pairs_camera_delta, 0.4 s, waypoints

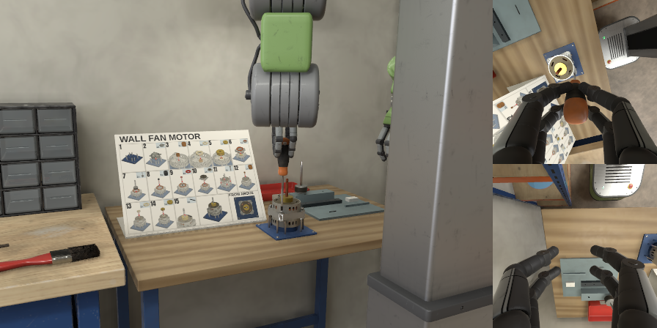R 446 -21 1298, -1 98 19, -91 7 -41, 48, tips 19 -32 146, 18 32 147, -18 32 147, -18 -32 147. L 99 -32 1175, -1 98 19, 6 19 -98, 8, tips 19 13 146, 18 -11 146, -18 -11 146, -18 12 146. Base. Camera 423, 1 -98 -19

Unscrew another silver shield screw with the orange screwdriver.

R: position x=-1 y=+0 z=+0 grip=+1 index index_x=+0 index_y=+0 index_z=+1 middle middle_x=+0 middle_y=-1 middle_z=+0 ring ring_x=+0 ring_y=+0 ring_z=+0 | L: position x=+0 y=-6 z=+1 rotation rx=+0.1 ry=-16.3 rz=-3.1 grip=-8 thumb thumb_x=-1 thumb_y=-9 thumb_z=-4 index index_x=+1 index_y=+18 index_z=-9 middle middle_x=+1 middle_y=+17 middle_z=-8 ring ring_x=+1 ring_y=-21 ring_z=-10 | base forward=+0 left=+0 turn_left=+0.0
